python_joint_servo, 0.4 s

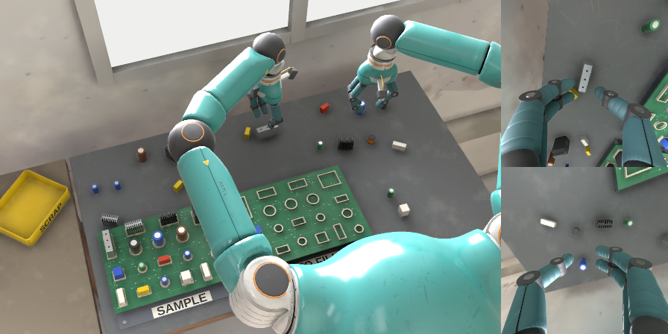R joints 129 58 -87 85 107 -89 -27, 570 -138 131, 1 0 -100, 15 99 0, 32, tips 0 -25 146, 12 24 146, -12 24 147. L joints 120 46 -81 68 -81 90 -111, 621 106 77, 0 0 -100, -94 -34 0, 29, tips 0 23 145, 12 -22 147, -12 -22 147. Torso joints 364. Base. Camera -328 350 1289, 55 -12 -83, -20 -98 1
right.servo_j([2.250, 1.014, -1.515, 1.492, 1.863, -1.549, -0.473])
right.gripper.move(0.032)
right.move_thumb(0.000, -0.025, 0.146)
right.move_index(0.012, 0.024, 0.146)
right.move_middle(-0.012, 0.024, 0.147)
left.servo_j([2.101, 0.796, -1.408, 1.188, -1.417, 1.569, -1.946])
left.gripper.move(0.029)
left.move_thumb(0.000, 0.023, 0.145)
left.move_index(0.012, -0.022, 0.147)
left.move_middle(-0.012, -0.022, 0.147)
torso.move(0.364)
base.move(0.000, 0.000, 0.000)

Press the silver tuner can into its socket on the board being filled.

right.move_thumb(0.000, -0.026, 0.146)
left.servo_j([2.081, 0.782, -1.405, 1.186, -1.434, 1.556, -2.114])
